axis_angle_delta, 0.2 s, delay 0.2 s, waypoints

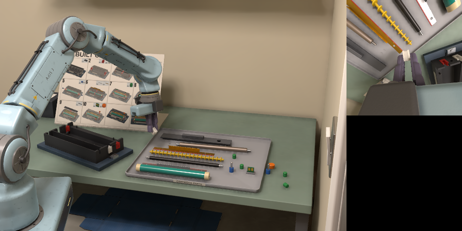R 430 453 872, 8 -21 -97, -75 -66 8, 12. Base. Camera 447 -1078 1529, 3 93 -37, 100 -4 -2

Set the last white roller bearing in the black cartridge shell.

position: -9.9 3.2 0.5; rotation: -0.20 0.53 0.83 31.1; gripper: 0.8
base: 0.0 0.0 0.0
